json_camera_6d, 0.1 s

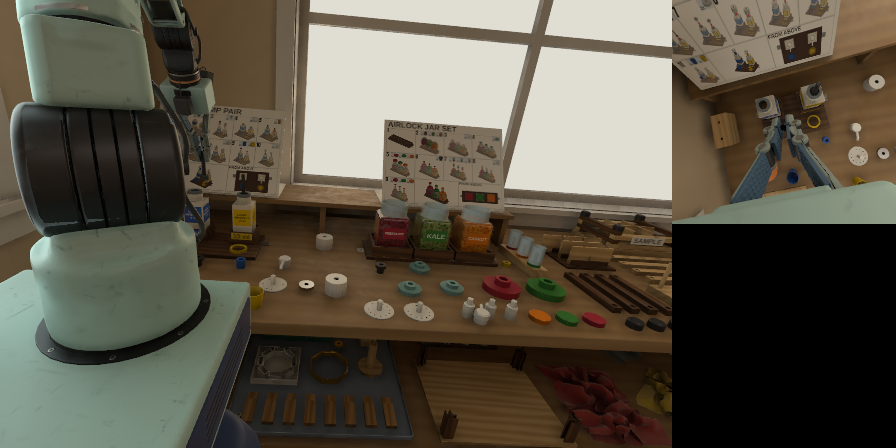R -344 -183 846, -8 71 70, 100 6 5, 8. Base. Camera 1289, 8 -93 -35
{"arm": {"position": [-0.344, -0.183, 0.846], "rotation": [0.001, -0.698, 0.716, 0.997, 0.058, 0.055], "gripper": 0.008}, "base": [0.000, 0.000, 0.000]}

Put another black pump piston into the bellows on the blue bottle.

{"arm": {"position": [-0.343, -0.183, 0.846], "rotation": [0.001, -0.697, 0.717, 0.997, 0.059, 0.055], "gripper": 0.000}, "base": [0.001, 0.024, 0.000]}
